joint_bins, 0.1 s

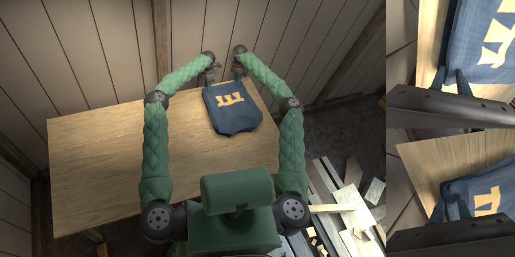R joints 87 21 -95 45 -85 99 -80, 1012 -249 71, -27 -6 -96, -93 -24 28, 29. L joints 92 5 -110 47 118 -86 -37, 964 -54 71, -28 -7 -96, -93 -24 28, 28. Torso joints 626. Base. Camera -162 190 1430, 52 -8 -85, -7 -100 5

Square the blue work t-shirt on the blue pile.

129 127 128 126 128 129 127 66 129 128 128 128 128 127 128 64 127 128 128 128
